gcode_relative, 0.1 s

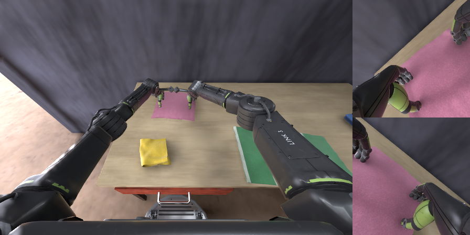R 703 -93 817, 1 0 -100, 100 -7 1, 60, tips 15 9 125, 21 84 125, 4 84 125, -12 85 121, -28 87 109. L 718 104 817, 0 0 -100, -100 9 0, 60, tips 15 -9 124, 21 -84 125, 4 -84 125, -13 -84 122, -28 -87 109. Base. Head 0 49. Camera 100 0 1358, 66 0 -75, 0 -100 0

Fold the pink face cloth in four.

T1 G91 G1 X0.0 Y0.0 Z0.0 A0.0 B0.0 C0.0 S42.7
T2 G91 G1 X0.0 Y0.0 Z0.0 A0.0 B0.0 C0.0 S50.7
